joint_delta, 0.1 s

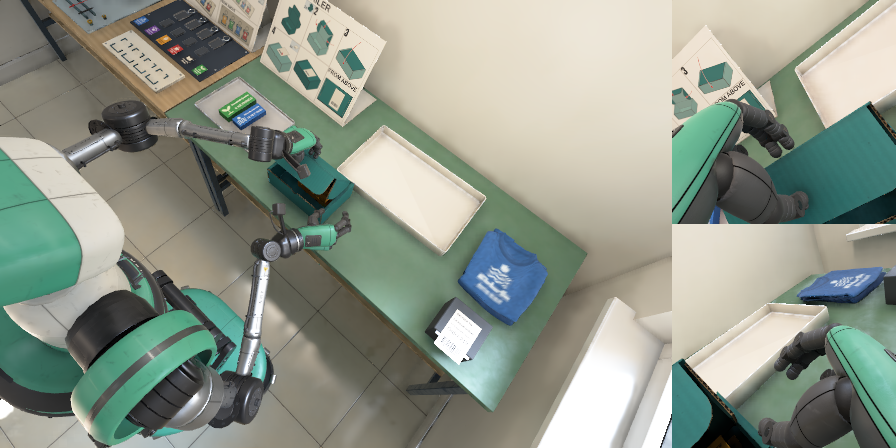R joints 9 16 -27 121 -40 -67 117, 551 -151 120, 82 29 -49, 41 -90 16, 48, tips 15 15 124, 24 78 125, 7 78 125, -10 41 65, -22 39 59. L joints 79 19 -69 93 30 -86 66, 597 -6 178, 16 1 -99, -99 -3 -16, 43, tips 15 -18 125, 24 -76 126, 6 -76 125, -10 -41 66, -22 -39 60. Torso joints 242. Base. Camera 163 -381 974, 39 22 -89, 66 -74 11

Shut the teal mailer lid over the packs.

R473589542533544534481501t500501500i500500500m500501500r500499501l500500500 L491500492488485520504501t500500500i500499500m500500500r500500500l500500500 B500500500
